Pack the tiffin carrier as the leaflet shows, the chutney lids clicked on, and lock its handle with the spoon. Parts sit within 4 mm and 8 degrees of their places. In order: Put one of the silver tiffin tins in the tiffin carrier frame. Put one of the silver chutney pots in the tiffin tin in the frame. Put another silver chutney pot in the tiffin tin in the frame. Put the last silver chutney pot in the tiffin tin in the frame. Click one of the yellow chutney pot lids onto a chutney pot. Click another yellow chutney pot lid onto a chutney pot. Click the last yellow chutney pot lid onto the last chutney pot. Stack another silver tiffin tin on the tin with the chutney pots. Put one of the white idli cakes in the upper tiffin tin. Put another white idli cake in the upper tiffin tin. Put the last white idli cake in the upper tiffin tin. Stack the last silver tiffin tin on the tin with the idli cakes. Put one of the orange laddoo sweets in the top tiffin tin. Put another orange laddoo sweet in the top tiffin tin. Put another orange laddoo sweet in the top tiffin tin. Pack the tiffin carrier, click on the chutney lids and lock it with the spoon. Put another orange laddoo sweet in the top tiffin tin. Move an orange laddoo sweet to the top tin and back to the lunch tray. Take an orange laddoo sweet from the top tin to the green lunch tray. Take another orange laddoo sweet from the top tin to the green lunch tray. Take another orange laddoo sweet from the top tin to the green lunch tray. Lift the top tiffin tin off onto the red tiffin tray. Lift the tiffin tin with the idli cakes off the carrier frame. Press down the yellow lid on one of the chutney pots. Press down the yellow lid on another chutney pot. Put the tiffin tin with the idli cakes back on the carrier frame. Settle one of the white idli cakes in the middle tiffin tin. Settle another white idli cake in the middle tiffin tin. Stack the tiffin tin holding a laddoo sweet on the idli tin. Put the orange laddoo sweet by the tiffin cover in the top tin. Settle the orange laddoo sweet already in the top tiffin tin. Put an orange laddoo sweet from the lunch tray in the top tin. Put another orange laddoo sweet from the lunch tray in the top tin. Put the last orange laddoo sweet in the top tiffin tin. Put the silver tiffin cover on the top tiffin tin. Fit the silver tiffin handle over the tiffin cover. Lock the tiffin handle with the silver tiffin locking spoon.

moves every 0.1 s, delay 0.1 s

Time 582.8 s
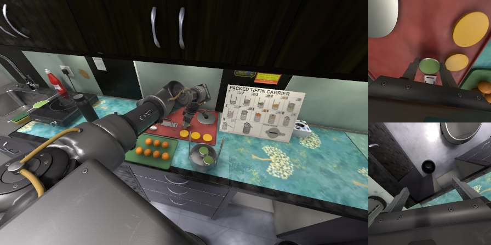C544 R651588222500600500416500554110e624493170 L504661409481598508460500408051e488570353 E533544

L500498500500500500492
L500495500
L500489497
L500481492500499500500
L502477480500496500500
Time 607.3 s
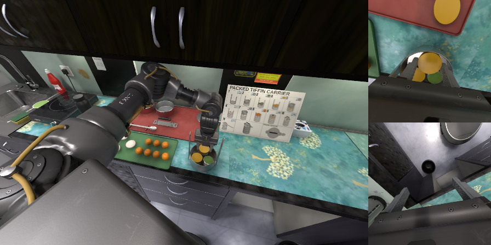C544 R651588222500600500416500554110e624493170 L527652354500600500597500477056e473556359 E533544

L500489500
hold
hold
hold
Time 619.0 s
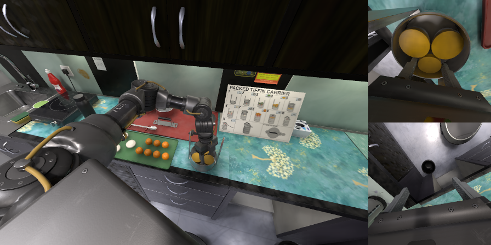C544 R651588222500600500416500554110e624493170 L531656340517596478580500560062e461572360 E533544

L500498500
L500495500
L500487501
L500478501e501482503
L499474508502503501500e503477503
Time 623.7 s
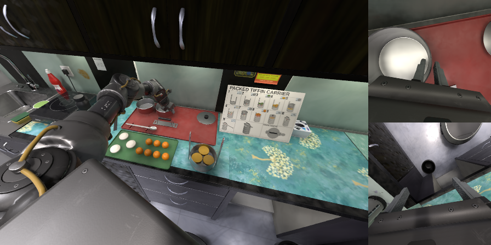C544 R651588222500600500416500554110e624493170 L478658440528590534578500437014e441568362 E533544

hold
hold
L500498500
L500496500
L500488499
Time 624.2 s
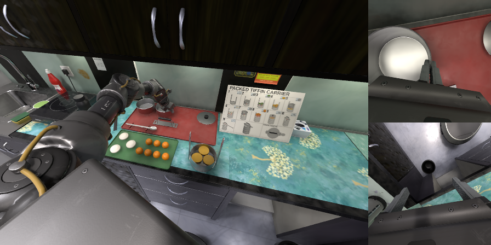C544 R651588222500600500416500554110e624493170 L478658440528590534578500437004e441568362 E533544

L499477497500502501500
L497467489500507501500
L496462476500513500500e461469496
L497465461500516500500
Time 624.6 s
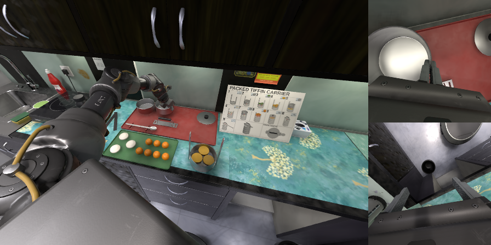C544 R651588222500600500416500554110e624493170 L477649438529590533574500433004e436561362 E533544

L501472450500514500500
L506481444500511500500
L510489441499507500500
L514492441
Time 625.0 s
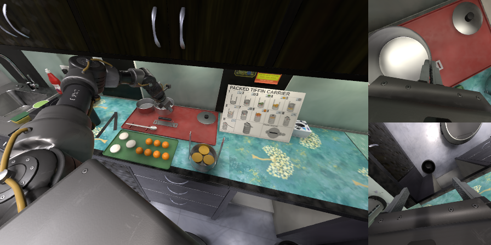C544 R651587222500600500416500554110e624493170 L478639419534590528562501422004e418551358 E533544

L517492442
L520488445500499500500
L523482448
L526474454500499500500
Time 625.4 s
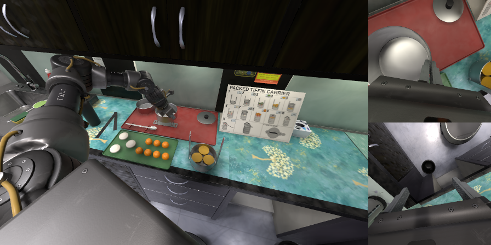C544 R651588222500600500416500554110e624493170 L485635398534590527562500421004e410548355 E533544

L529466460e512479503
L530460465500501500500e518474504
L530456468500503500500e519470503
L528456470500504500500
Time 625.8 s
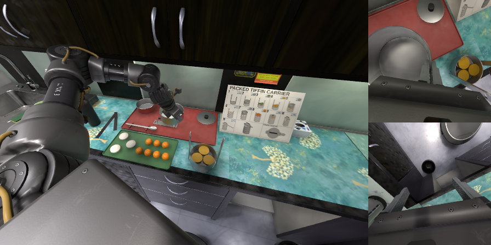C544 R651588222500600500416500554110e624493170 L495623383535590527562500421004e413542355 E533544

L526455471500505500500
L524457474500506500500
L520464478500506501500
L515474484
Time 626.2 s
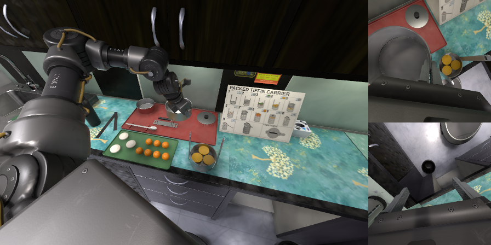C544 R651588222500600500416500554110e624493171 L505606372537590525556500417004e419531356 E533544

L509484490500503500500
L505491496
hold
L500499500
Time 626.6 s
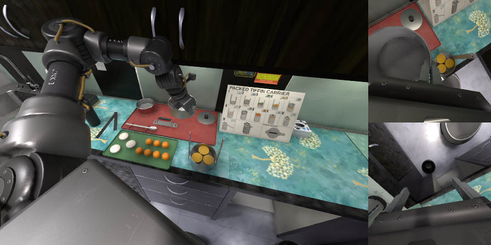C544 R651588222500600500416500554110e624493171 L508600369537590524553500415004e422526355 E533544

hold
hold
hold
hold
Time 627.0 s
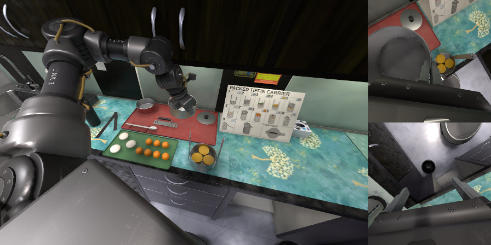C544 R651588222500600500416500554110e624493170 L508600369537590524553500415004e422526355 E533544

L502499497
L505499493
L512499483e517491501
L519500475e525489502
L525499467e535484501
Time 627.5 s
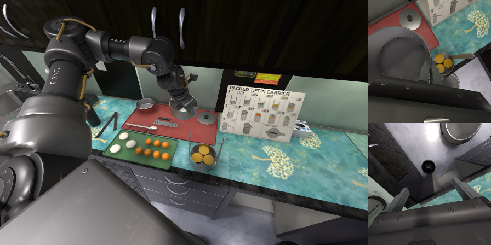C544 R651588222500600500416500554110e624493170 L510600366537590523553500415004e425525355 E533544

L527499464500500501500e541485501
L528499462e544485500
L528500462e547486498
L528501462e548487496
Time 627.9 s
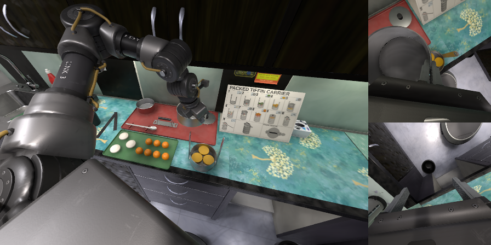C544 R651588222500600500416500554110e624493171 L520600353537590524553500415004e440519356 E533544

L527502463e549488493
L526504465e548491492
L523507469e545494491
L516512479e534501495
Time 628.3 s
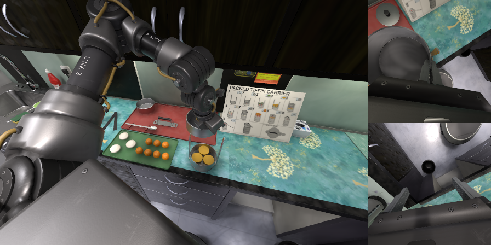C544 R651588222500600500416500554110e624493170 L531601339537590523553500415004e459515353 E533544

L508518488
L503525496
L500530499
L499536500
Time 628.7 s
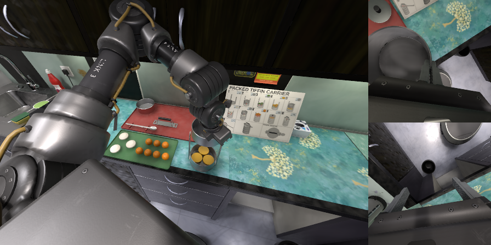C544 R651588222500600500416500554110e624493171 L535608333537590523553500415004e469518353 E533544

L499539500
L499541500
L499542500e510535506
L499541500e508535505
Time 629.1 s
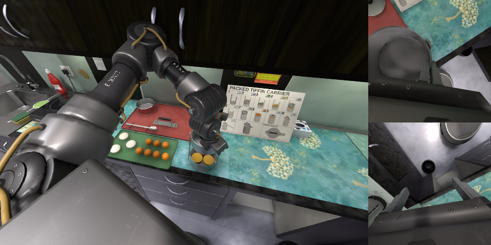C544 R651588222500600500416500554110e624493170 L535622333537590523553500415004e473531356 E533544

L499540500e507535504
L499536500e502533504
L500529500e502528503
L499522500e500519501
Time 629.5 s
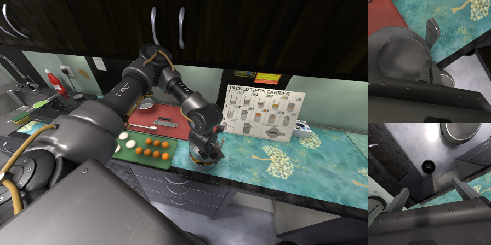C544 R651588222500600500416500554110e624493170 L535638333537590523553500415004e476544358 E533544

L500514500
L500509499
L500504499
hold
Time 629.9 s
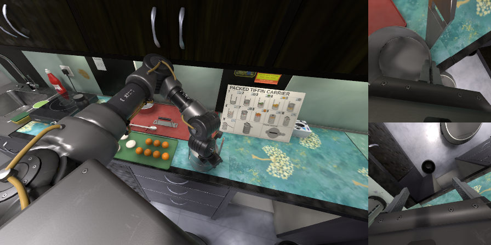C544 R651588222500600500416500554110e624493170 L535645333537590523553500415004e476550358 E533544

L499501500
hold
hold
L499502500500500500522
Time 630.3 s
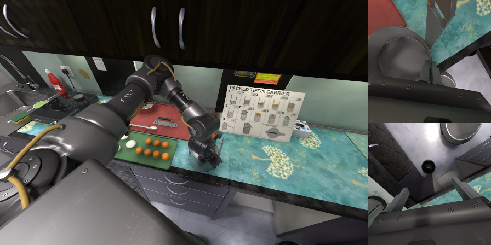C544 R651588222500600500416500554110e624493171 L535645333537590524553500415004e476551359 E533544

hold
L500501500
hold
L500497500
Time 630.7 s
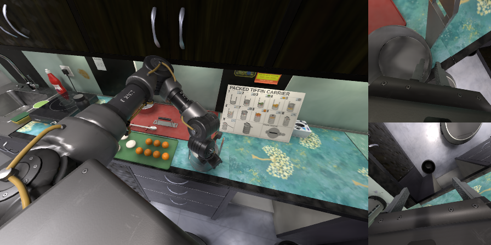C544 R651588222500600500416500554110e624493170 L535645333537590523553500415026e476551359 E533544

L500494500
L500486500
L500476500
L493471501499499502500
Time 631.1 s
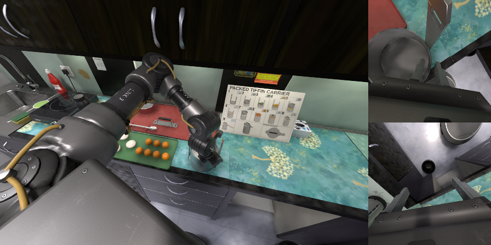C544 R651588222500600500416500554110e624493170 L535642333537590523553500415026e476549358 E533544

L482475501497496504500
L466484503495492507500
L451491506493488510500
L440497510491486511500e461483505
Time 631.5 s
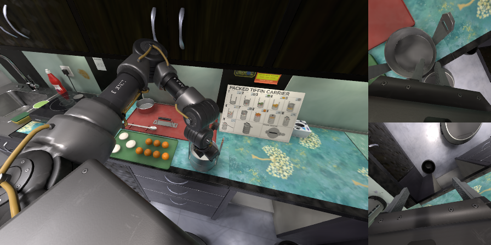C544 R651588222500600500416500554110e624493171 L527633334530593522559500419026e472540359 E533544

L435500513490486511500e450490506
L436502515491486510500e443495506
L436504518491486510500e439501504
L439506521491487508500e438504499
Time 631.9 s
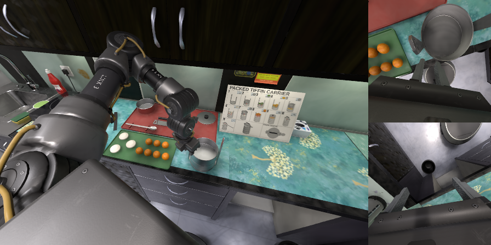C544 R651588222500600500416500554110e624493170 L503633338514598514573500431026e454535361 E533544

L439508523491487507500
L441510524492487506500
L442511524493487506500
L443513525493487505500
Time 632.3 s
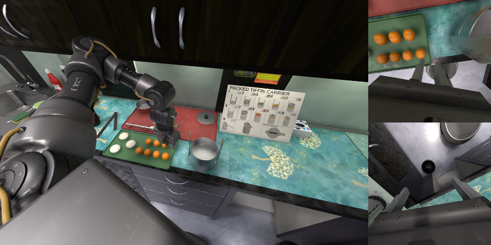C544 R651588222500600500416500554110e624493170 L480636347504600504584499445026e429538360 E533544

L443514525493487504500e447518484
L444516524493486504500e452520483
L444517524493486504500
L445517524492486503500
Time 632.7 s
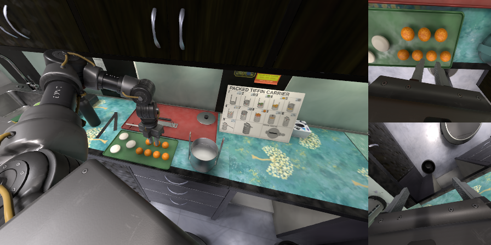C544 R651588222500600500416500554110e624493170 L458642357498600495592500461026e408544354 E533544

L445516525492486503500
L446517525492486503500
L446517525492486503500
L451515523492487502500
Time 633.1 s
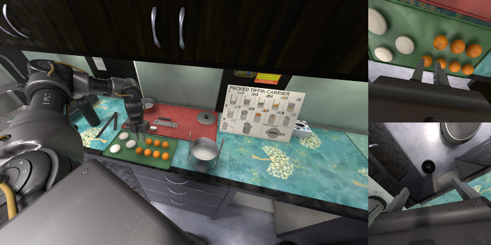C544 R651588222500600500416500554110e624493170 L437649366497598483598500479026e397550348 E533544

L458513520493489501500e501503501
L469509515494492501500e505503504
L481505510497495501500e504501504
L491502504
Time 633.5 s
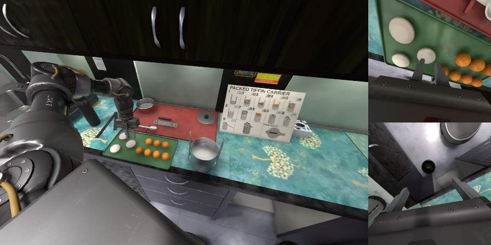C544 R651587222500600500416500554110e624493170 L422653373499596473600499492026e397552348 E533544

hold
hold
L500500500500500500500
hold
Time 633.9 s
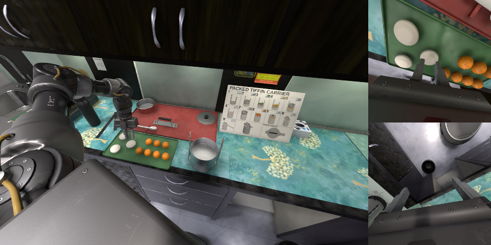C544 R651588222500600500416500554110e624493171 L421654374498596473600500494026e397553348 E533544

hold
L500500500500500500540
L500500500500500500540
L500500500500500500538
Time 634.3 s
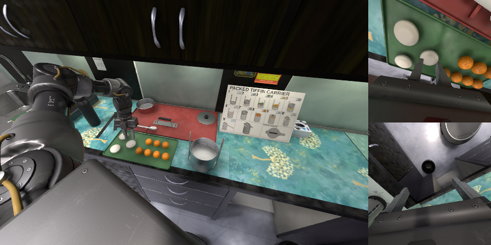C544 R651588222500600500416500554110e624493170 L420654374498596473600500494039e397553348 E533544

hold
hold
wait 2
L500502499
L500505498
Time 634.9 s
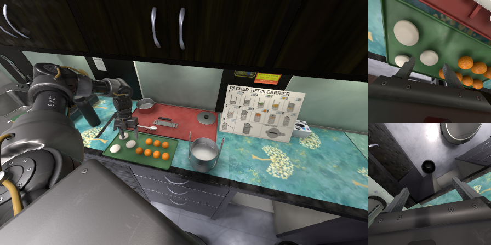C544 R651588222500600500416500554110e624493170 L420654374498596473600500494070e397553348 E533544

L500512497e500510499
L499519496e500514499
L499522495e500516501
L499521495e500514500
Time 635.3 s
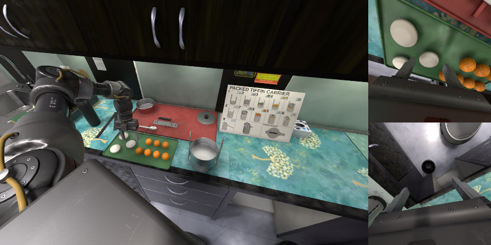C544 R651588222500600500416500554110e624493170 L420658373498596473600500494070e397556348 E533544

L500515496e499512499
L500509497e499507499
hold
hold
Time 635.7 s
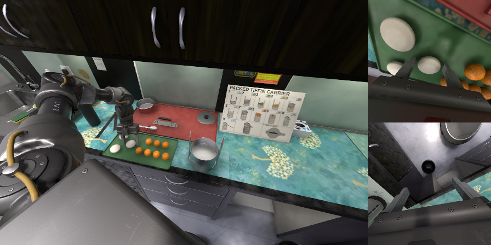C544 R651588222500600500416500554110e624493170 L420664371498596472600500494070e397560348 E533544

L500500500
hold
hold
L500500500500500500478
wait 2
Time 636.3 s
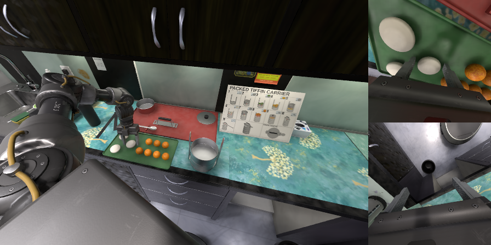C544 R651588222500600500416500554110e624493170 L420665371498596473600500494063e397560348 E533544

hold
hold
hold
L500498500
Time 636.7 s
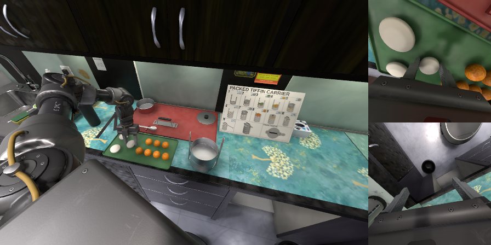C544 R651588222500600500416500554110e624493170 L420665371498596473600500494049e397560348 E533544

L500495500
L502489498
L506481496
L515474492500499500500
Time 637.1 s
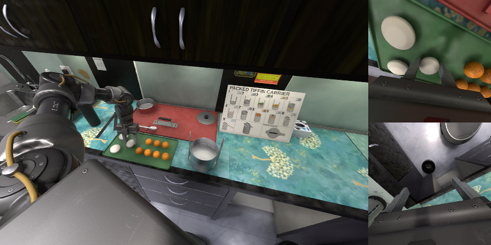C544 R651588222500600500416500554110e624493170 L421662371498596473600500494048e396559348 E533544

L528469486500498500500
L539468480500497500500
L544469476499496500500
L546471475499496500500
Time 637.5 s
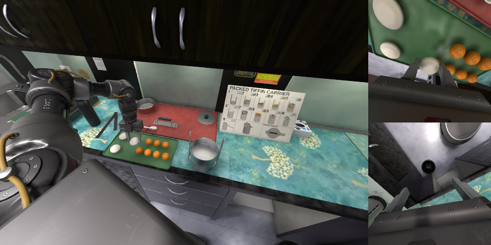C544 R651588222500600500416500554110e624493170 L432650365499596473600500497048e394556347 E533544

L548473475499496500500e515484509
L550475474499495500500e519480512
L550476473499495500500
L551479473499495500500
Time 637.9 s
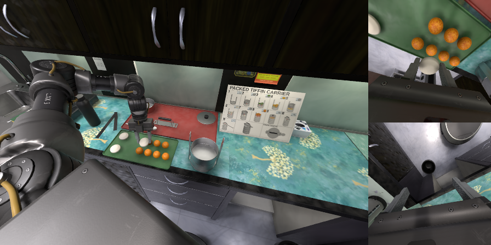C544 R651588222500600500416500554110e624493170 L450640356501596473600500503048e399550349 E533544

L552481473500494500500
L553484472499493500500
L553486472499492500500e537491515
L554488473499491499500e539492514
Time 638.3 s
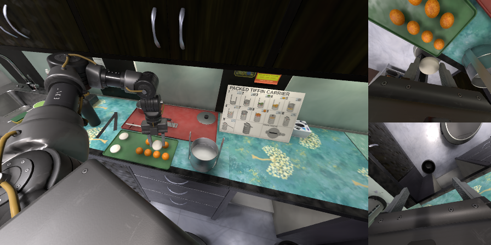C544 R651588222500600500416500554110e624493170 L470633345502596473599501511048e410547355 E533544

L556489473500490499500e544493513
L556491475500488499500e546496511
L557494478500486500500
L559498485499484500500
